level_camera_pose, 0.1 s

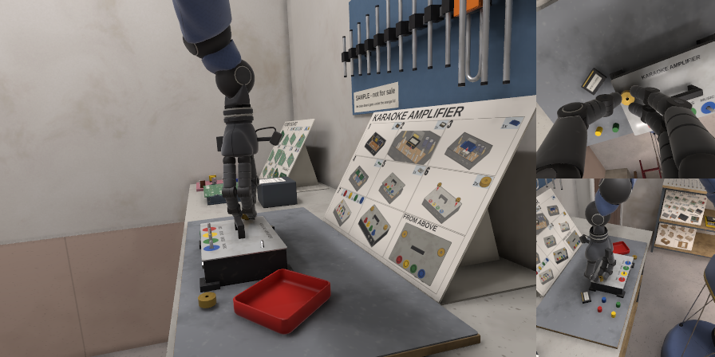R -58 166 677, 0 100 0, -21 0 -98, 11, tips 0 -18 176, 15 16 177, -15 16 177. Base. Camera 252, -1 16 99, 100 7 0
R486542419500600500479500402011t500500500i500500500m500500500 B500500500

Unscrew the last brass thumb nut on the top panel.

R485542419500600500521500402000t500507497i500495498m500496499
